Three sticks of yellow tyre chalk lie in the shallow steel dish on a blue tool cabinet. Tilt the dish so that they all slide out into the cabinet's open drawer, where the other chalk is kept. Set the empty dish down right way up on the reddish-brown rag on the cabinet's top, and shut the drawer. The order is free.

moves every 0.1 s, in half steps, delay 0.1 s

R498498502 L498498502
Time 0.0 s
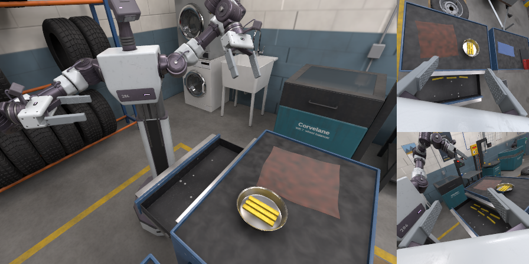C535 R412560377595509530530506405104e313581404 L539552405522575438420478445104e538510508

R498494502 L498494502
R498486502e502486498 L498484502e500486496
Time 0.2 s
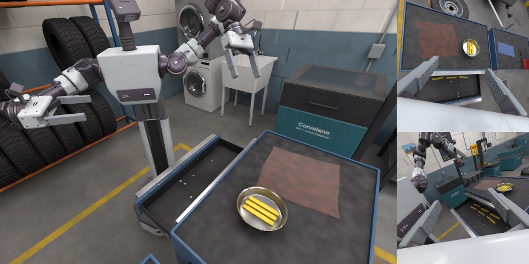C535 R412560377595509530530506405104e313581404 L539552405522575438420478445104e538509508

R498472504e502472500 L498472504e502472496
R498460504e502460500 L498460504e502458496
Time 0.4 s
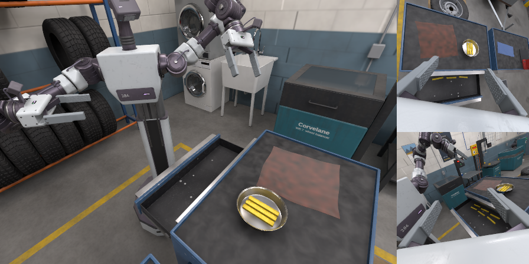C535 R412558376595509530530506405104e313580404 L538550405522575438420478445104e538508507

R500450504e502452498 L498450504e498452496
R500448504e502452496 L498448504e496452496
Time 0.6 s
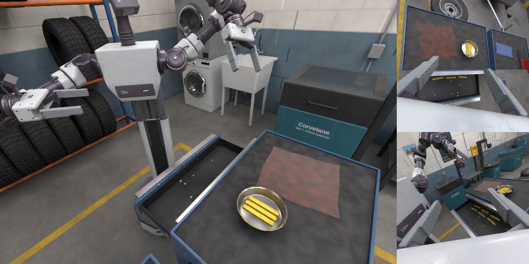C535 R412553377595509530530506405104e313576404 L538545405522575438420478445104e538504508

R498454502e502456498 L498454502e498454496
R498454502e502456498 L500454502e500454496
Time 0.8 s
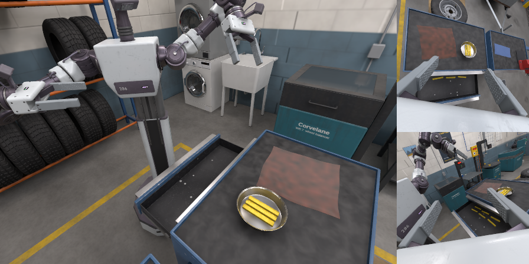C535 R412548377595509530530506405104e313571404 L538540405522575438420478445104e538499508

R498454502e502456498 L500454502e500454496
R498458504e500458500 L498458502e500458496
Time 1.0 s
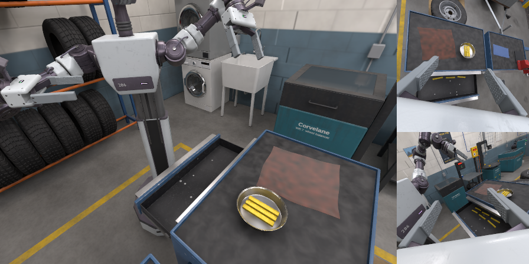C535 R412543377595509530530506405104e313566404 L539535405522575438420478445104e537494508

R498460504e500460498 L498460504e500460496
R498458502e502458498 L498458504e500458496
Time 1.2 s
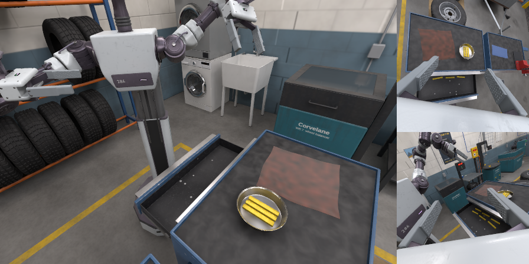C535 R412539377595509530530506405104e313562404 L539531405522575438420478445104e537490508

R498460502e502458498 L498458502e502458496
R498460504e502458500 L498460502e502458496
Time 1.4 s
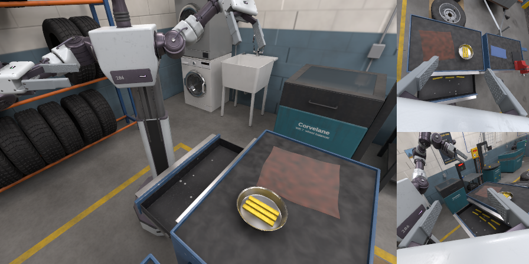C535 R412534377595509530530506405104e313557404 L539526405522575438420478445104e537485508

R498458504e502458500 L498458502e502458496
R500458502e502458498 L498458504e500458496
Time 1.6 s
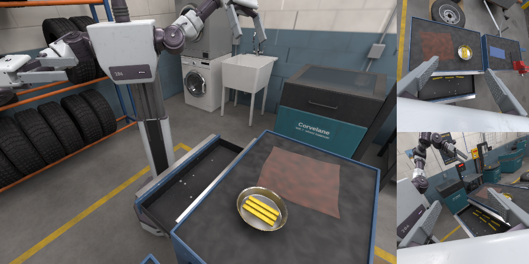C535 R412530377595509530530506405104e313553404 L539522405522575438420478445104e537481508

R500464502e500460500 L498462504e502460496
R498476504e500470502 L498476502e506470496
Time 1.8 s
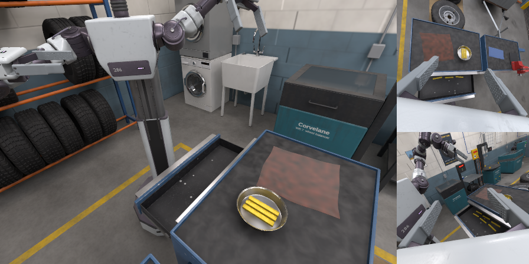C535 R412526377595509530530506405104e313548404 L539518405522575438420478445104e538477508

L498490502e506484494
hold
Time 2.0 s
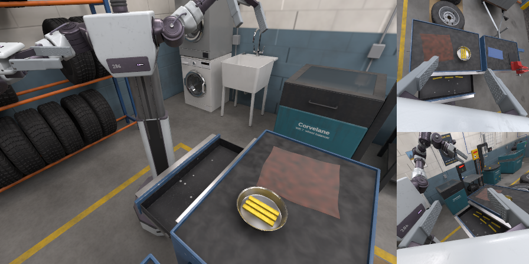C535 R412523377595509530530506405104e313545404 L538516405522575438420478445104e538473508

hold
R498496502
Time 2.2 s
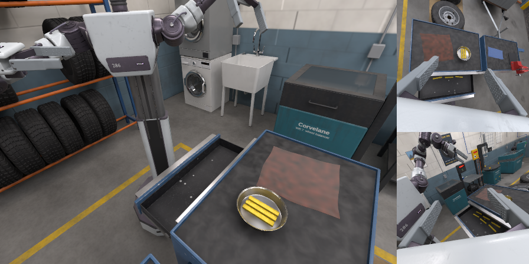C535 R412524377595509530530506405104e313544405 L538516405522575438420478445104e538473507

hold
L500498504
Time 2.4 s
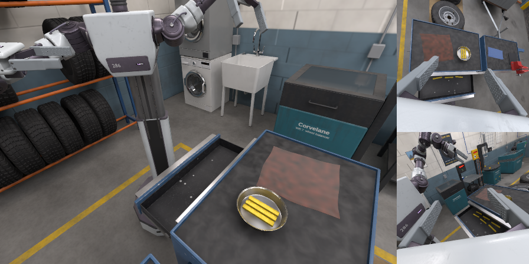C535 R412524377595509530530506405104e313544405 L538516405522575438420478445104e538473507

L506510498500502498500
L512526492500506496493
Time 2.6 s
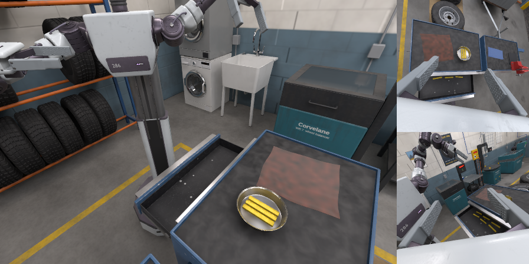C535 R412523377595509530530506405104e313544405 L539516405522575438420478445104e538473508

L522550482500508492500
L531570473500512488487
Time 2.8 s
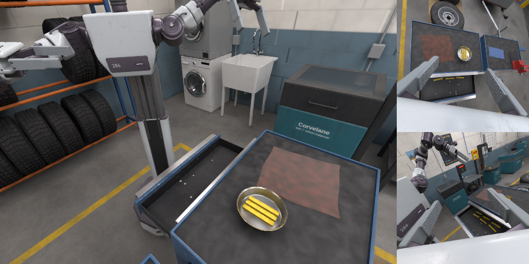C535 R412523377595509530530506405104e313544405 L540520403522574437418480447101e540475506

L531582465500514488500
L529588461498514486494
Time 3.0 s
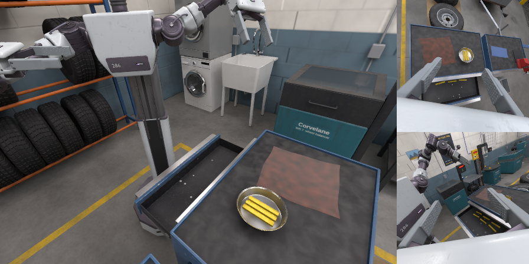C535 R412523377595509530530506405104e313544405 L544529400522573436414484451090e545480504

L523590459498514486500
L517590456500516486492
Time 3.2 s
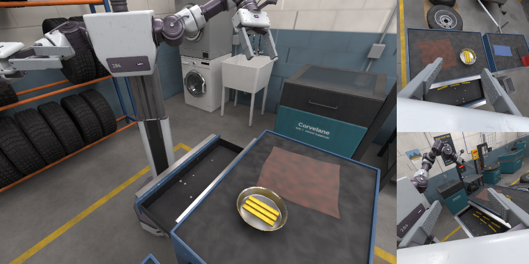C535 R412524376595509530530506405104e313544405 L547538395522572434411487456085e549488500

L511588452500516486500
L505588450500514484492
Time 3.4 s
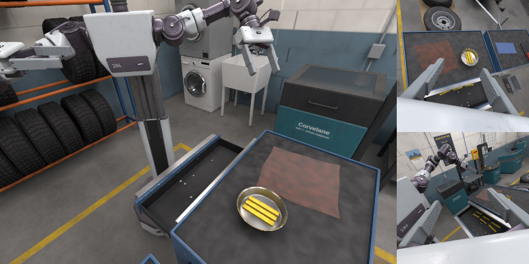C535 R412523377595509530530506405104e313544405 L549548389522571433408492461078e553496495

L499588448500514484500
L495586446498514486492
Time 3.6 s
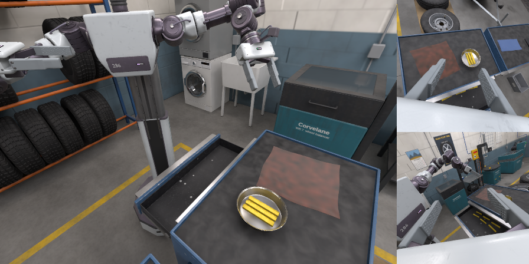C535 R412523377595509530530506405104e313544405 L549558384522570432406497466072e556503490

L489586444498516486500
L485582444498516486492e499656440
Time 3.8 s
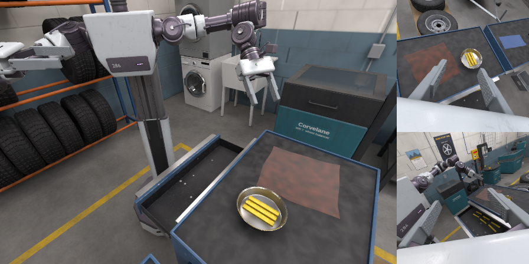C535 R412524376595509530530506405104e313544405 L549568377522568430404502472065e559513484

L481582444500514486500e489640442
L475580441500514486493e479618444
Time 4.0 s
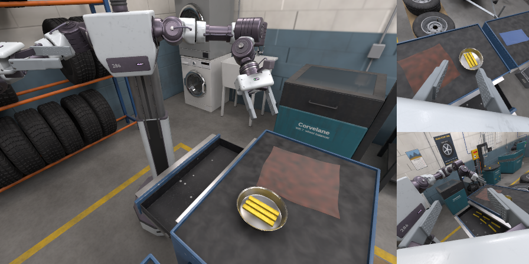C535 R412523377595510530530506405104e313544405 L547577371521567429403507478060e559530478

L469576439498516486500e471606453
L467574439498516486492e467596459
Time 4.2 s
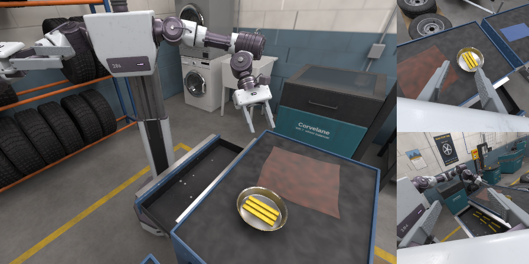C535 R412523377595510530530506405104e313544405 L545586364520567428402512483054e557542472

L463574439498514486500
L461570437498514486492
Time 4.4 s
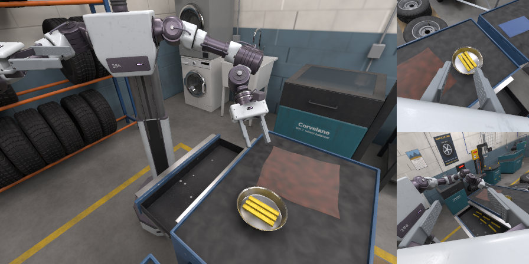C535 R412523377595509530530506405104e313544405 L541594357519565427402516489047e553552468

L457570435498516484500
L457566435498516486493
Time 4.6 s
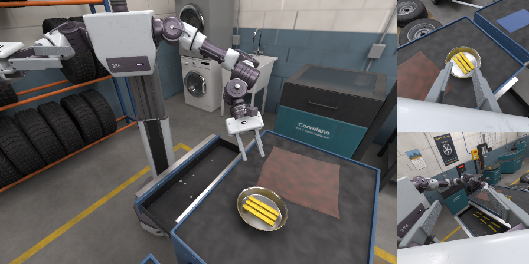C535 R412523377595509530530506405104e313544405 L537603350518564426403522494042e549561464

L457562439498514486500
L459554445498512488497
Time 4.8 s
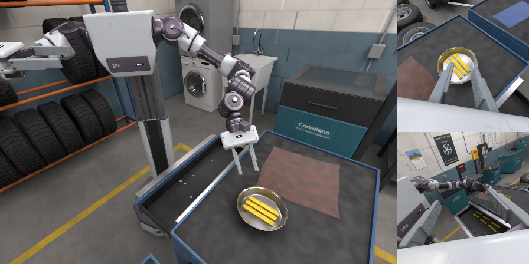C535 R412523377595509530530506405104e313544405 L532610343517563425404526500036e544568459

L465540457498510490500
L477522473498508494500
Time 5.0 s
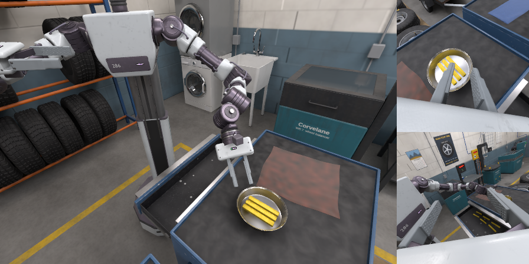C535 R412523376595509530530506405104e313544405 L528616337517562424405531504034e540573455

L490508488
hold
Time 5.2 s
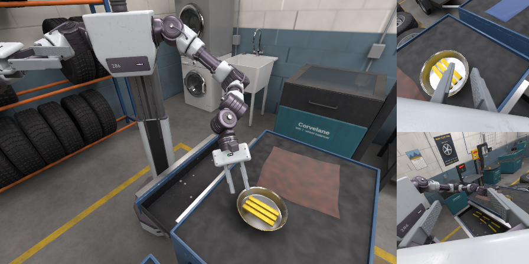C535 R412523376595509530530506405104e313544405 L526619334516562423406532506034e537574452

hold
hold
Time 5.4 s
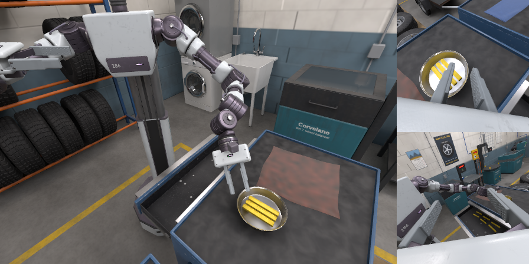C535 R412523377595509530530506405104e313544405 L526619334516562423406532506034e537575452

hold
hold
L498496502
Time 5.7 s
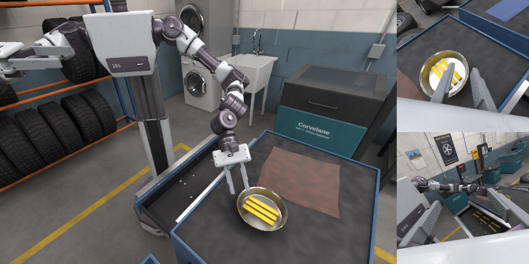C535 R412523377595509530530506405104e313544405 L526619334516562423406532506034e537575452

hold
L498496504
hold
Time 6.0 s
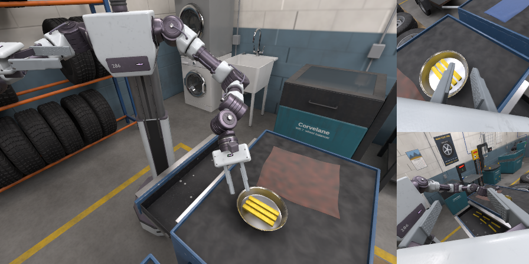C535 R412523377595509530530506405104e313544405 L526618334516562423406532506034e537575452

hold
hold
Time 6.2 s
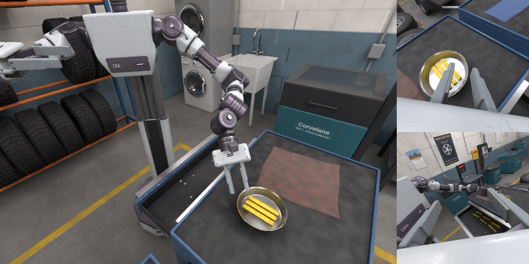C535 R412523377595509530530506405104e313544405 L526618335516561423406532506034e537575452

L496512496
L494528488
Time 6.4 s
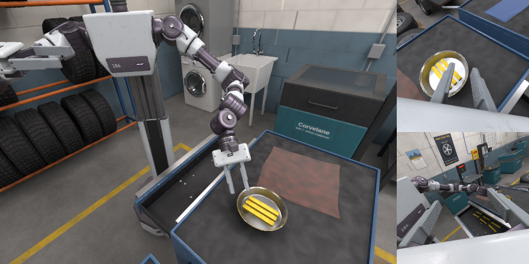C535 R412523377595509530530506405104e313544405 L526619334516561423406532506034e537575452

L494544482
L498552480500500498500
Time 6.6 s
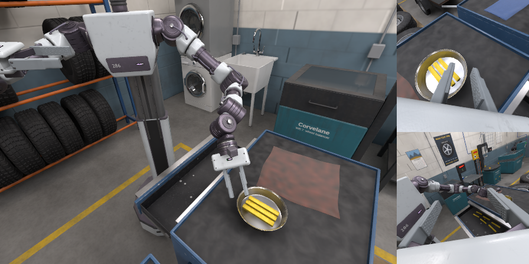C535 R412523377595509530530506405104e313544405 L525623333516562423406532506034e536576451

L502552484
L506542490500500500494
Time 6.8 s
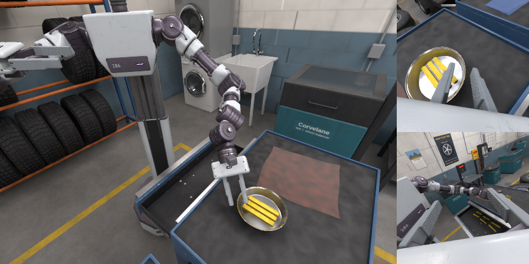C535 R412523377595509530530506405104e313544405 L525629330516562423406533507034e533578449

L504530496
L504518498
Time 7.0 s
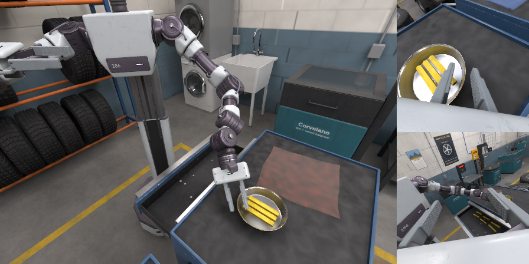C535 R412523376595509530530506405104e313544405 L526633329516562423406533507033e531579448

L502508500
hold
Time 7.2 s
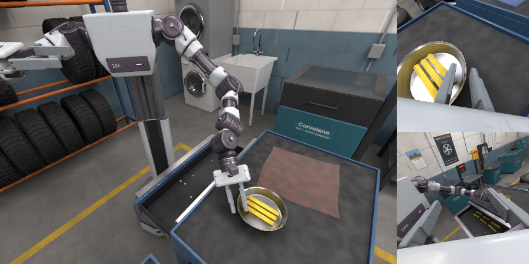C535 R412523377595509530530506405104e313544405 L526635329516562423406533507028e530580447

hold
L498498504500500498472
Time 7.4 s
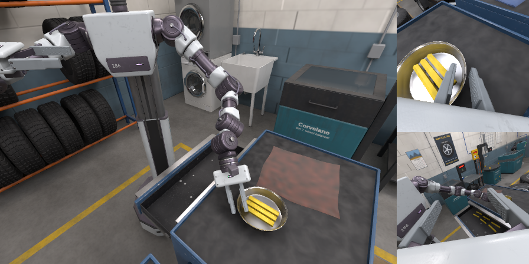C535 R412523377595509530530506405104e313544405 L526635328516562423406533507028e530580447

hold
hold
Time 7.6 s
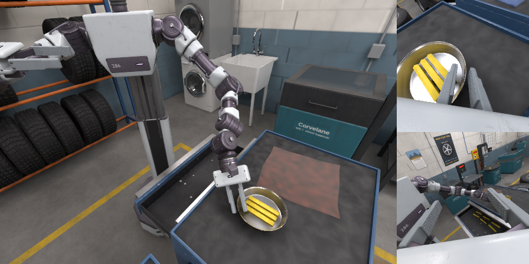C535 R412523377595509530530506405104e313544405 L526635329516562423406533507020e530580447

L500498502
hold
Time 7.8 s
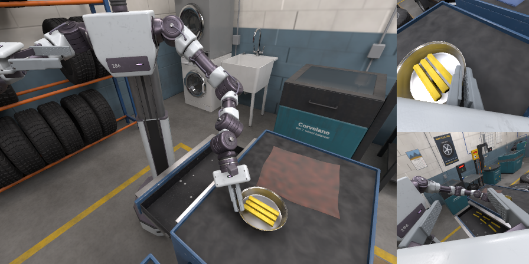C535 R412523377595509530530506405104e313544405 L526635329516562423406533507005e530580447

hold
hold
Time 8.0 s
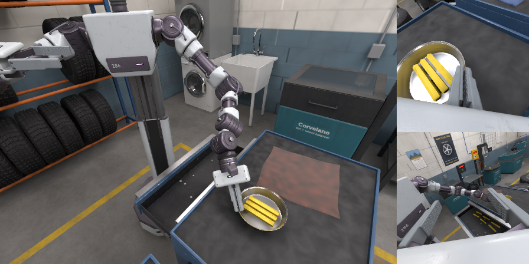C535 R412523377595509530530506405104e313544405 L526636329516562423406533507004e530580447

hold
L500494504498498500500
L500488504
